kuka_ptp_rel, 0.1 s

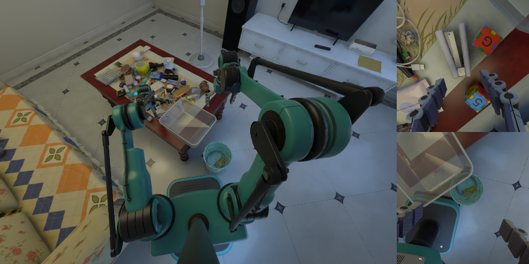R joints 2 15 118 0 90 -2, 515 -192 378, 0 0 -100, 0 -100 0, 116. L joints 4 74 130 0 86 -85, 738 231 77, 7 0 -100, -98 -16 -7, 58. Torso joints 10. Camera 39 -9 988, 46 -7 -88, -14 -99 0

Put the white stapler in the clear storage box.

L: PTP_REL {A1 0.03, A2 1.32, A3 0.16, A4 0.00, A5 -0.01, A6 -0.03}
